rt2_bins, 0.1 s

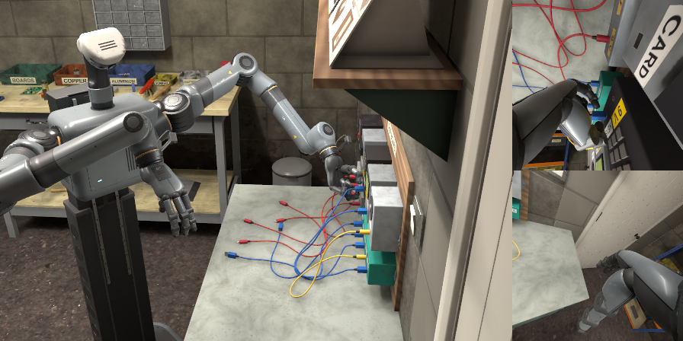R 501 -49 341, 0 0 -100, 100 0 0, 96, tips 17 -13 122, 29 106 123, 6 107 125, -18 107 121. L 535 575 203, 100 -5 -6, 7 23 97, 14, tips 18 -25 108, 26 -68 109, 6 -43 74, -13 -40 69. Base. Camera 1474 -570 1002, -70 55 -45, 63 78 -3

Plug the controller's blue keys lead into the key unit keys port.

0 128 128 128 128 128 128 0 128 128 128 128 128 128 128 128 128 128 128 128 128 128 128 128 128 128 219 128 128 128 128 128 128 128 128 128 128 127 128 128 128 128
